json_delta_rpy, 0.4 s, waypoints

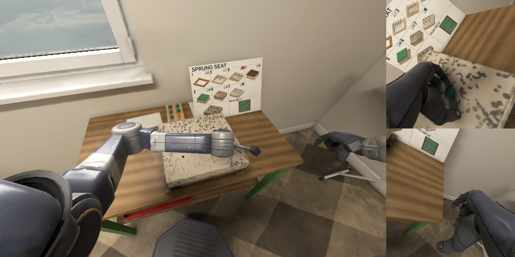R 448 -392 164, 0 1 -100, 100 7 0, 54, tips 15 0 124, 15 94 125, 6 44 75, -10 41 66, -21 39 59. L 464 -50 78, 5 0 -100, -99 10 -5, 16, tips 17 -25 107, 18 -67 109, 6 -44 65, -10 -41 58, -22 -40 53. Base. Head 11 50. Camera 109 13 610, 63 13 -77, 19 -98 0

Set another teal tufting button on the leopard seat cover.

{"right": {"position": {"x": -0.3, "y": 0.0, "z": 0.3}, "thumb": {"thumb_x": -0.1, "thumb_y": 0.0, "thumb_z": 0.0}, "index": {"index_x": 0.0, "index_y": 0.2, "index_z": 0.0}, "middle": {"middle_x": 0.0, "middle_y": 0.0, "middle_z": 0.1}, "ring": {"ring_x": 0.0, "ring_y": -0.2, "ring_z": -0.6}, "little": {"little_x": 0.4, "little_y": 0.0, "little_z": -0.8}}, "left": {"position": {"x": 9.0, "y": 15.2, "z": 34.8}, "grip": 0.19, "thumb": {"thumb_x": -0.6, "thumb_y": 0.7, "thumb_z": -0.5}, "index": {"index_x": -1.0, "index_y": -3.0, "index_z": -1.0}, "middle": {"middle_x": 0.0, "middle_y": 0.2, "middle_z": 8.6}, "ring": {"ring_x": 0.1, "ring_y": 1.4, "ring_z": 5.0}, "little": {"little_x": -0.1, "little_y": 0.0, "little_z": 3.5}}, "base": {"forward": 0.3, "left": -0.1, "turn_left": 0.0}}
